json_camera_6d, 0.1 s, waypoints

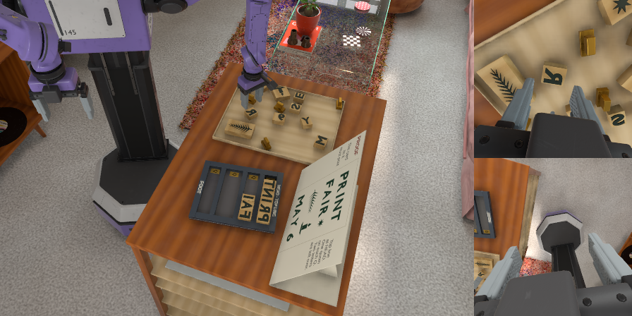R -409 -109 1017, -1 61 79, -100 6 -6, 94. L 53 -205 1512, -1 61 79, 82 -45 36, 52. Base. Camera 1156, 1 -61 -79
{"right": {"position": [-0.409, -0.109, 1.017], "rotation": [0.081, 0.791, -0.607, -0.997, 0.057, -0.058], "gripper": 0.094}, "left": {"position": [0.053, -0.205, 1.512], "rotation": [-0.578, -0.651, 0.492, 0.816, -0.455, 0.357], "gripper": 0.052}, "base": [0.000, 0.000, 0.000]}

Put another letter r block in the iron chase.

{"right": {"position": [-0.409, -0.109, 1.017], "rotation": [0.081, 0.790, -0.607, -0.997, 0.057, -0.058], "gripper": 0.094}, "left": {"position": [0.053, -0.201, 1.518], "rotation": [-0.571, -0.654, 0.496, 0.821, -0.447, 0.355], "gripper": 0.052}, "base": [0.000, 0.000, 0.000]}
